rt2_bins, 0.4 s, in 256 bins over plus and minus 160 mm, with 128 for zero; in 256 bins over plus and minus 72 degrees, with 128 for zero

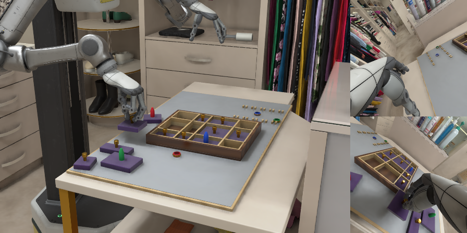R 316 -418 97, -1 -1 -100, 99 -16 -1, 10, tips 17 41 136, 26 63 134, 6 70 135, -11 43 71. L 475 105 242, 0 0 -100, -100 0 0, 104, tips 9 10 133, 25 -112 135, 6 -113 135, -11 -113 131. Base. Camera 701 -1606 563, -19 92 -35, 98 20 0

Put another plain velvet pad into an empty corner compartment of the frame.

0 180 196 138 124 133 126 255 128 128 128 128 128 128 128 128 128 128 128 128 128 128 128 128 128 128 0 128 128 128 128 128 128 128 128 128 128 128 128 128 128 128
